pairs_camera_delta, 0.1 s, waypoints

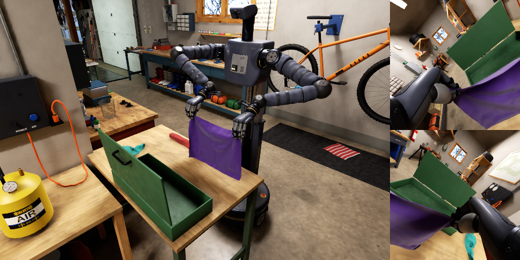R -18 -78 1414, -24 95 20, -67 -1 -74, 0, tips 15 43 125, 23 51 126, 4 50 125, -13 47 122, -28 49 109. L 208 31 1198, -22 96 17, 71 4 70, 0, tips 15 -45 124, 23 -51 126, 6 -50 126, -13 -47 122, -28 -49 110. Base. Camera 926, -2 -89 -46

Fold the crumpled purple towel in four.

R: position x=+1 y=+1 z=+1 rotation rx=+0.0 ry=+0.0 rz=+0.0 thumb thumb_x=+4 thumb_y=+32 thumb_z=-17 index index_x=-4 index_y=-19 index_z=-9 middle middle_x=+1 middle_y=-9 middle_z=-4 ring ring_x=+0 ring_y=+1 ring_z=+0 little little_x=+0 little_y=+1 little_z=+0 | L: position x=+1 y=+1 z=+0 rotation rx=-0.1 ry=+0.0 rz=+0.0 thumb thumb_x=+4 thumb_y=-29 thumb_z=-15 index index_x=-4 index_y=+19 index_z=-9 middle middle_x=-1 middle_y=+12 middle_z=-7 ring ring_x=+0 ring_y=+0 ring_z=+0 | base forward=+0 left=+0 turn_left=+0.0
